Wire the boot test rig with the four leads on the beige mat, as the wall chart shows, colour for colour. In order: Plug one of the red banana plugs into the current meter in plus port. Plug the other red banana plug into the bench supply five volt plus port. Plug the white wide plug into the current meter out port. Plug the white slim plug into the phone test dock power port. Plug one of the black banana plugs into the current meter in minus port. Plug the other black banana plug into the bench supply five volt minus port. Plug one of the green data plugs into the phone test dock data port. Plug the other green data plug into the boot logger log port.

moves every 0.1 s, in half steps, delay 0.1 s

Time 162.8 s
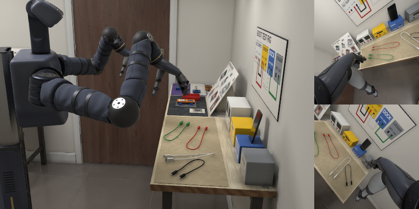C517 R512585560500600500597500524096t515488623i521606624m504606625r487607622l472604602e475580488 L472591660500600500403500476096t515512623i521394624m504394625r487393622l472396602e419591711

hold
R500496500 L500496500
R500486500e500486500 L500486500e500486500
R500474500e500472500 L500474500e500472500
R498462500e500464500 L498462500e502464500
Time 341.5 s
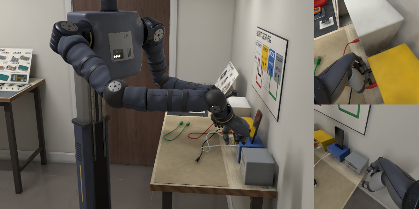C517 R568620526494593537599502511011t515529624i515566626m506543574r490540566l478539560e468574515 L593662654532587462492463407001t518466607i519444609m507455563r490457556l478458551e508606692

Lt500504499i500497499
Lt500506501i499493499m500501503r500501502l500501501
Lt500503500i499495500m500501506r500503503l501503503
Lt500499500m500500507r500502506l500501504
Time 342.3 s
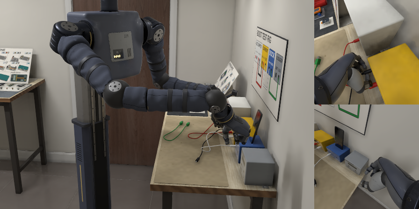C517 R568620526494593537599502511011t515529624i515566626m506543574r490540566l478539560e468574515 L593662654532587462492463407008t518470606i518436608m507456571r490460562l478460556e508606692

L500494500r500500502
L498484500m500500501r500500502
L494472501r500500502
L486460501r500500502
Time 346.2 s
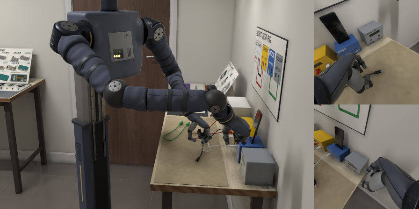C517 R568620526494593537599502511011t515529624i515566626m506543574r490540566l478539560e468574515 L547655593486594467406498533009t518471606i518436608m506457574r490460566l478460559e524597697

L490526483498514498500
L495514492498508500500
hold
L500500500500500500500
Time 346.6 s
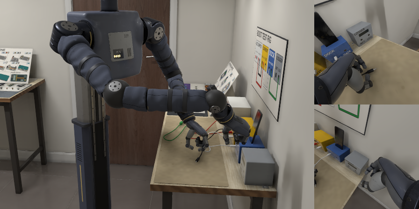C517 R568620526494593537599502511011t515529624i515566626m506543574r490540566l478539560e468574515 L544660588484593468411500545009t518471606i518436608m506457574r490460566l478460559e525599694

hold
hold
L504506496
L507514493
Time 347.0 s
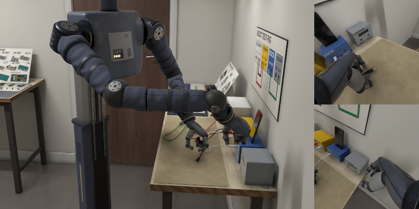C517 R568620526494593537599502511011t515529624i515566626m506543574r490540566l478539560e468574515 L544661588484593468411500545009t518471606i518436608m506457574r490460566l478460559e525599694

L509524489
L511530489
L511532489
L507528493500498498500
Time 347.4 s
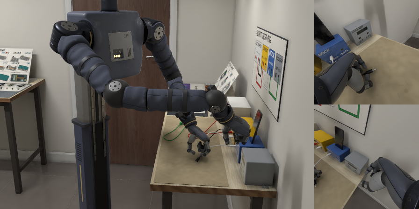C517 R568620526494593537599502511011t515529624i515566626m506543574r490540566l478539560e468574515 L546666586484593468411500545009t518471606i518436608m506457574r490460566l478460559e524601691

L504524496
L500518500
L500510500
hold
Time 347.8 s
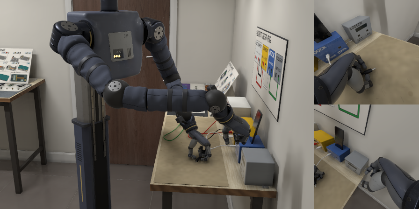C517 R568620526494593537599502511011t515529624i515566626m506543574r490540566l478539560e468574515 L547671585485593467410501544009t518471606i518436608m506457574r490460566l478460559e522603689

L500502502
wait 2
Lt499496500i500504500
hold
Li500505500
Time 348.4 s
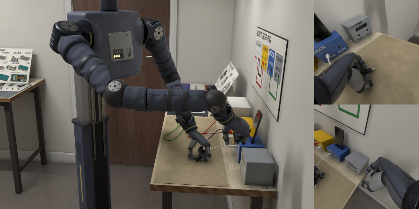C517 R568620526494593537599502511011t515529624i515566626m506543574r490540566l478539560e468574515 L547671585485593467410501544007t518469606i518437608m506457574r490460566l478460559e522603689

Lt500497500i501505500
Li501505500
Lt500498500i501505500
Lt500501500i500501499
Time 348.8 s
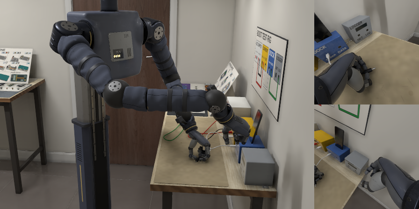C517 R568620526494593537599502511011t515529624i515566626m506543574r490540566l478539560e468574515 L547671585485593467410501544002t518467606i519442608m506457574r490460566l478460559e522603689

Lt500496498i501505497m500500498r500500498l501500499
Lt500492496i501508495m500500497r500500497l501500497
Lt500490496i501509496m500500497
Lt500493497i501507497m500500497r500500497
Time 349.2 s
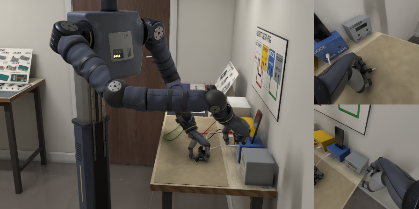C517 R568620526494593537599502511011t515529624i515566626m506543574r490540566l478539560e468574515 L547671585485593468410501544001t518466605i519444607m506456572r490460564l479460557e522603689

Lt500496499i501504499m500500497r500500497l500500498
Lt500494498i501506498m500500497l500500498
Li501507497m500500497r500500497l500499498
Lt501492496i501508496m500500497r500500497l500499498
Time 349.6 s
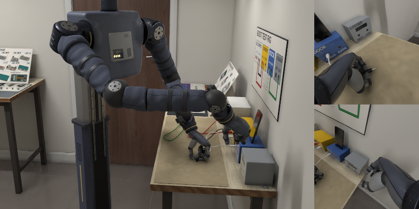C517 R568620526494593537599502511011t515529624i515566626m506543574r490540566l478539560e468574515 L547671585485593467410501544001t518466606i519444608m506456568r490460561l479460555e522603689

Lt501491496i502509496m500500497l500499498
L500498500t501490495i502509495m500500497r500499498l500499498e510496499
L500492500t501490496m500500497l500499498e512494501
L502482500t501492496i501508496m500499498r500499499e509494505
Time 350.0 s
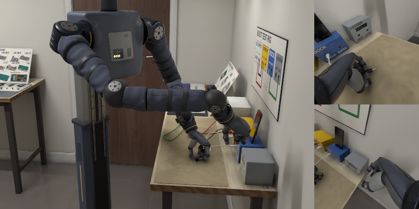C517 R568620526494593537599502511011t515529624i515566626m506543574r490540566l478539560e468574515 L547671585485593468410501544000t518465606i520444608m506456565r490460558l478459552e523603689

L502468504500498500500t500494498i500505498r499499499
L505454514500492500500t501496498
L508440521500486500500r499498499
L511432529500482498500t501495498
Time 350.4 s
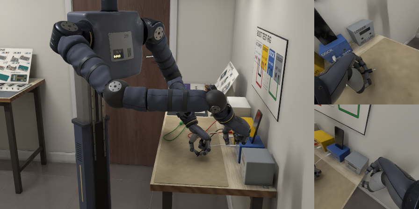C517 R568620526494593537599502511011t515529624i515566626m506543574r490540566l478539560e468574515 L548663587486593467408501540001t517466606i519444608m506455563r490459557l478458551e524601691

L514428535500480498500i501506497
L516434541500476498500t500493497i501507496e499476532
L519442546500472496500t500492496
L522462560500462496500t501491495i502508495
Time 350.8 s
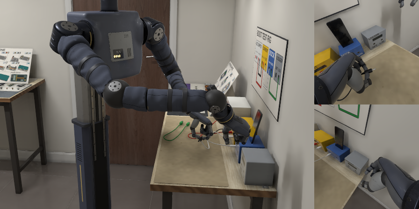C517 R568620526494593537599502511011t515529624i515566626m506543574r490540566l478539560e468574515 L552648595493593465403502525001t517466607i519444608m506455563r490457556l478458551e523596698

L526484578502452496500t501490495i502509495
L529500590501446494500e445494530
L530508595501442494500e442498524
L530512597501440494500e441502516
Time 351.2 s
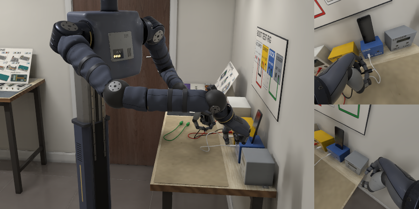C517 R568620526494593537599502511011t515529624i515566626m506543574r490540566l478539560e468574515 L558645612509593465401506490001t517466606i519444608m506455563r490457556l478458551e515594705

L530514597503440494500e442508506
L532514597505440493500e447512497
L532514597506438495500e453516491
L532514597506438495500e460518486
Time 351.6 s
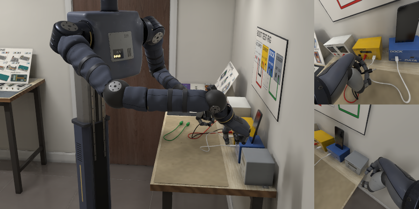C517 R568620526494593537599502511011t515529624i515566626m506543574r490540566l478539560e468574515 L565647633526593475415510449001t517466606i519444608m506455563r490457556l478458551e503594707

L530514597506438495500e468520481
L530514597506440497500e475524476
L532514597506440497500e485526471
L532514595508438497500e495526468
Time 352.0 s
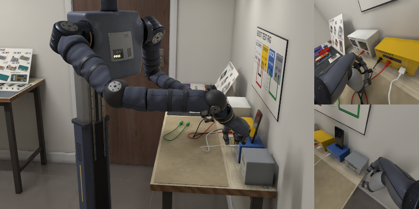C517 R568620526494593537599502511011t515529624i515566626m506543574r490540566l478539560e468574515 L572650655536593492445514418001t517466606i519444608m506455563r490457556l478458551e496598704

L532512593508440499500e507526465
L535516583506446499500e514526464
L535522569504456500500e523524466
L535528545504470500500e527520469
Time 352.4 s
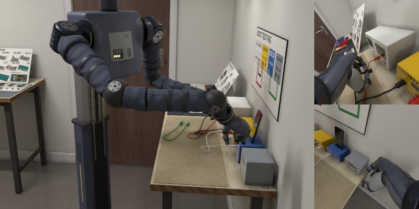C517 R568620526494593537599502511011t515529624i515566626m506543574r490540566l478539560e468574515 L579653674536593511483518403001t517466606i519444608m506455563r490457556l478458551e497603698

L534534521502484500500e529516473
L533536505502494500500
L530532499i501508495
L522524498t502490495i501509495
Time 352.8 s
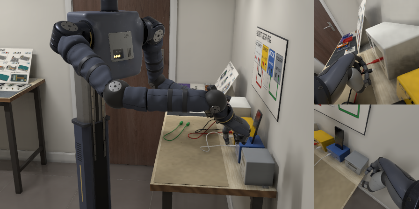C517 R568620526494593537599502511011t515529624i515566626m506543574r490540566l478539560e468574515 L586660679535592516494520402001t517466606i519444608m506455563r490457556l478458551e503606692

L512512499t502493497i501506497m500499499r500499499l500500499
L504504500t501495498i500504498
L500502500
Lm500501501r500500501l501500501
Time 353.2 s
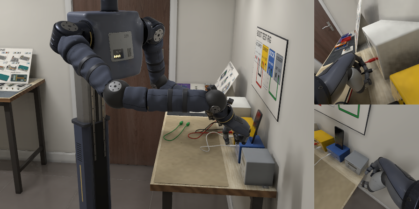C517 R568620526494593537599502511011t515529624i515566626m506543574r490540566l478539560e468574515 L589663679535592516494520402001t518466606i519444608m506454562r490457556l478458551e505607690

hold
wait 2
L502498500500498498500
L506498499498496498500
L508498499498496498500
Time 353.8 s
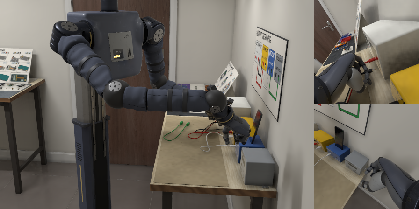C517 R568620526494593537599502511011t515529624i515566626m506543574r490540566l478539560e468574515 L589663678535592516494520402001t517466606i518444608m506456563r490457557l478458552e505608690

L510500499500498498500
L512500499
L514498499
L512498499
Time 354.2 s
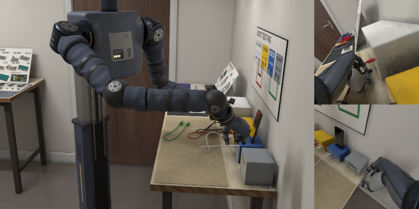C517 R568620526494593537599502511011t515529624i515566626m506543574r490540566l478539560e468574515 L591663678536592516496519402001t517466606i518444608m506456563r490457557l478458552e507608688

L510500499
hold
hold
Lt501494497i501506496
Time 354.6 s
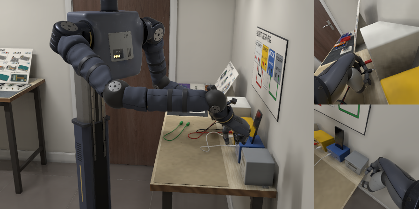C517 R568620526494593537599502511011t515529624i515566626m506543574r490540566l478539560e468574515 L593662678536592516496519402001t517466606i518444608m506456563r490457557l478458552e508608687

L504500500t501493497i502507496r500500499
L506500499t501492496i502508495l500500499
R500500500 L508500499t502491496i502509496
Lt501490495i501510495m500499499
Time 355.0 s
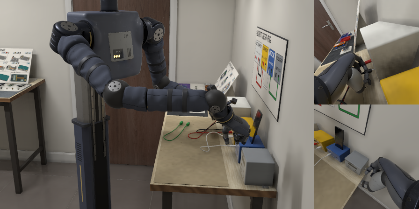C517 R568620526494593537599502511011t515529624i515566626m506543574r490540566l478539560e468574515 L593662678536592517496519402001t517465606i519444608m506456563r490457556l478458551e508608687

L504500500
hold
Lt502490495
hold
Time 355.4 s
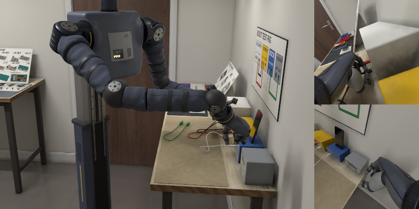C517 R568620526494593537599502511011t515529624i515566626m506543574r490540566l478539560e468574515 L594662678536592516496519402001t516465606i519444608m506455562r490457556l478458551e509608687

hold
L508500499t503487493i503512492
L512500499t503486493i503513492
L516498498t503485492i503514491
L520498498
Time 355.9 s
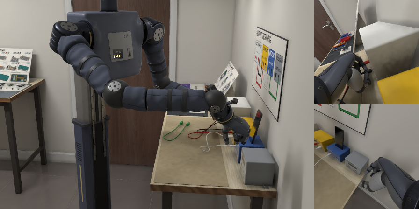C517 R567620526494593537599502511011t515529624i515566626m506543574r490540566l478539560e468574515 L594663678536592517496519402001t516465606i519444608m506455562r490457556l478458551e509608687

L522500498
L522500498
hold
L516498498
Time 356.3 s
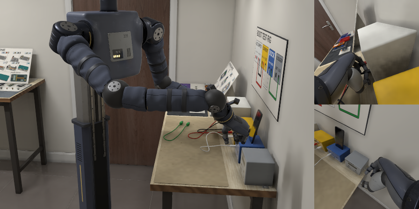C517 R567620526494593537599502511011t515529624i515566626m506543574r490540566l478539560e468574515 L596663678535592517496519402000t515465606i519444608m506455562r490457556l478458551e511609686

hold
hold
L510498499t505487494i502513493
L504498500
L500500500t505489494i502511493
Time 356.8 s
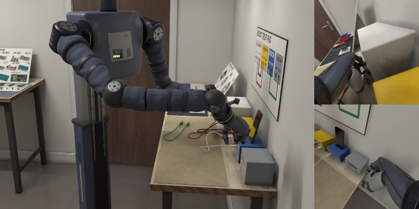C517 R567620526494593537599502511011t515529624i515566626m506543574r490540566l478539560e468574515 L596662678536592517496519402000t515465606i520444608m506455562r490457556l478458551e511609686

L496500500t504489495
Li501511493
Lt503491496i502509495
Lt503494498i501506497
